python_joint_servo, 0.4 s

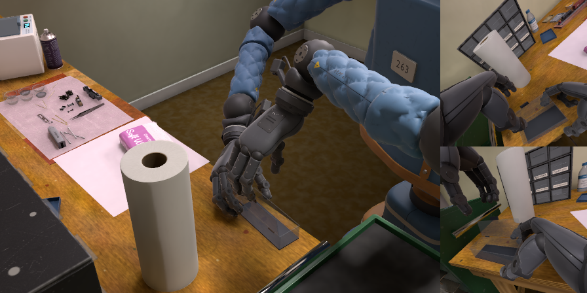R joints 30 51 -58 108 -111 14 -142, 454 -99 798, -9 80 -59, 98 17 10, 63, tips 17 5 123, 27 84 125, 6 84 125, -13 41 67. L joints 93 7 -97 106 49 -95 107, 473 -39 914, 0 0 -100, -99 -12 0, 64, tips 17 -7 124, 27 -87 125, 6 -87 125, -16 -87 121. Torso joints 324. Camera 831 535 1477, -36 -72 -59, -88 47 -4
right.servo_j([0.519, 0.891, -1.008, 1.881, -1.945, 0.242, -2.477])
right.gripper.move(0.063)
right.move_thumb(0.017, 0.005, 0.123)
right.move_index(0.027, 0.084, 0.125)
right.move_middle(0.006, 0.084, 0.125)
right.move_ring(-0.013, 0.041, 0.067)
left.servo_j([1.629, 0.123, -1.697, 1.859, 0.859, -1.660, 1.873])
left.gripper.move(0.064)
left.move_thumb(0.017, -0.007, 0.124)
left.move_index(0.027, -0.087, 0.125)
left.move_middle(0.006, -0.087, 0.125)
left.move_ring(-0.016, -0.087, 0.121)
torso.move(0.324)

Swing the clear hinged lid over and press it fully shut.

right.servo_j([0.520, 0.891, -1.012, 1.878, -1.940, 0.239, -2.482])
right.gripper.move(0.049)
right.move_thumb(0.017, 0.011, 0.123)
right.move_index(0.027, 0.076, 0.125)
right.move_middle(0.006, 0.076, 0.125)
left.servo_j([1.576, 0.098, -1.762, 1.810, 0.794, -1.608, 1.900])
left.move_thumb(0.017, -0.006, 0.124)
left.move_middle(0.006, -0.086, 0.125)
left.move_ring(-0.017, -0.087, 0.121)
